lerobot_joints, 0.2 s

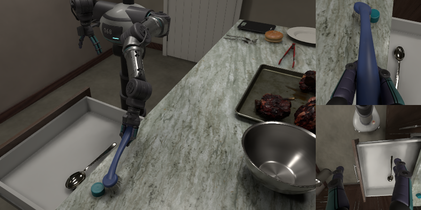R joints 148 0 52 97 -27 -65 -30, 276 11 186, 0 0 -100, 0 100 0, 83, tips 0 -50 96, 8 49 97, -8 49 97. L joints 102 5 -43 51 82 -36 33, 530 353 50, 61 8 -79, 12 -99 0, 0, tips 0 -7 92, 8 2 95, -8 7 93. Torso joints 374. Camera 990 727 632, -70 -40 -60, -50 87 0
{"right_j1.pos": 148.4, "right_j2.pos": 0.1, "right_j3.pos": 52.0, "right_j4.pos": 97.2, "right_j5.pos": -27.3, "right_j6.pos": -64.9, "right_j7.pos": -30.3, "right_grip.pos": 100, "right_thumb_x.pos": 0.0, "right_thumb_y.pos": -49.8, "right_thumb_z.pos": 96.1, "right_index_x.pos": 7.6, "right_index_y.pos": 49.0, "right_index_z.pos": 96.9, "right_middle_x.pos": -7.6, "right_middle_y.pos": 49.0, "right_middle_z.pos": 96.9, "left_j1.pos": 102.0, "left_j2.pos": 4.5, "left_j3.pos": -43.2, "left_j4.pos": 51.5, "left_j5.pos": 81.9, "left_j6.pos": -36.2, "left_j7.pos": 33.2, "left_grip.pos": 0, "left_thumb_x.pos": 0.0, "left_thumb_y.pos": -7.0, "left_thumb_z.pos": 91.6, "left_index_x.pos": 7.6, "left_index_y.pos": 2.5, "left_index_z.pos": 94.5, "left_middle_x.pos": -7.6, "left_middle_y.pos": 6.9, "left_middle_z.pos": 92.6, "t1.pos": 373.9}

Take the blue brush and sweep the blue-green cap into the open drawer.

{"right_j1.pos": 148.7, "right_j2.pos": 0.3, "right_j3.pos": 52.1, "right_j4.pos": 97.2, "right_j5.pos": -27.1, "right_j6.pos": -65.2, "right_j7.pos": -30.3, "right_grip.pos": 100, "right_thumb_x.pos": 0.0, "right_thumb_y.pos": -49.8, "right_thumb_z.pos": 96.1, "right_index_x.pos": 7.6, "right_index_y.pos": 49.0, "right_index_z.pos": 96.9, "right_middle_x.pos": -7.6, "right_middle_y.pos": 49.0, "right_middle_z.pos": 96.9, "left_j1.pos": 103.9, "left_j2.pos": 3.7, "left_j3.pos": -44.3, "left_j4.pos": 52.9, "left_j5.pos": 81.5, "left_j6.pos": -37.3, "left_j7.pos": 33.5, "left_grip.pos": 0, "left_thumb_x.pos": 0.0, "left_thumb_y.pos": -18.7, "left_thumb_z.pos": 83.1, "left_index_x.pos": 7.6, "left_index_y.pos": 17.5, "left_index_z.pos": 85.5, "left_middle_x.pos": -7.6, "left_middle_y.pos": 15.4, "left_middle_z.pos": 87.5, "t1.pos": 361.0}
